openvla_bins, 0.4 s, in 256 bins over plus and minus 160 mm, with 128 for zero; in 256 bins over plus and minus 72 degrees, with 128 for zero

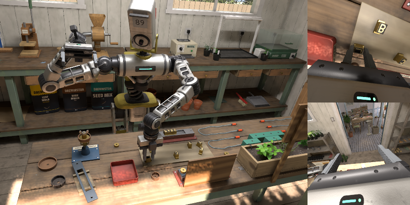R -292 -156 892, 28 66 -70, -93 2 -36, 110. L -25 262 1088, -9 87 49, 94 -9 33, 30. Base. Camera 1616, 9 -87 -48

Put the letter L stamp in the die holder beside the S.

128 128 128 128 128 128 255 127 131 130 128 128 128 70 128 128 128
